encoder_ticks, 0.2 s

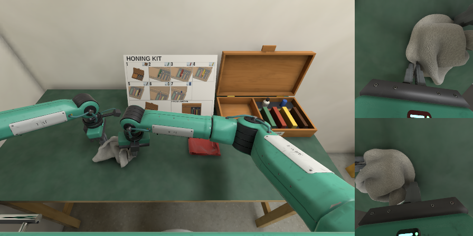R joints 62 -1 -85 83 -114 82 70, 482 181 816, -4 17 -98, 22 -96 -18, 0. L joints 72 57 -93 102 -99 76 -32, 533 318 816, -9 -3 -100, -98 -19 9, 7. Torso joints 645. Base. Head 0 48. Camera 133 2 1433, 66 0 -75, 0 -100 0
2758,2034,1079,2996,746,2984,2839,0,2867,2692,986,3211,919,2918,1684,7,645,0,0,2048,2048,2599

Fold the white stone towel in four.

2773,2038,1089,3012,759,3006,2847,29,2865,2691,984,3209,916,2916,1685,8,645,0,0,2048,2048,2599
